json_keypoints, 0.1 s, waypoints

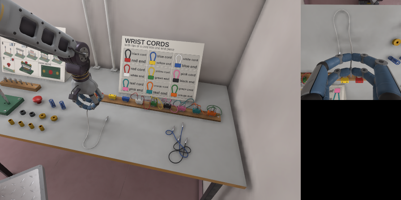R 651 315 104, 3 4 -100, -77 63 0, 0, tips 19 -3 135, 18 8 135, -18 9 131, -18 -10 131. Camera 601 -259 622, 38 63 -67, 87 -49 3
{"arm": {"points": [647.5, 310.9, 223.7, 658.5, 309.1, 103.8, 643.0, 321.7, 103.9], "thumb": [18.6, -3.5, 135.4], "index": [18.4, 7.7, 135.1], "middle": [-18.4, 8.7, 130.9], "ring": [-18.4, -9.5, 131.0]}}

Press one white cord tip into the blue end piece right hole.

{"arm": {"points": [646.1, 310.4, 223.1, 663.3, 305.2, 103.3, 638.1, 325.9, 103.2], "thumb": [18.6, -11.0, 141.3], "index": [18.4, 18.1, 141.9], "middle": [-18.4, -17.6, 110.1], "ring": [-18.4, 17.0, 110.2]}}
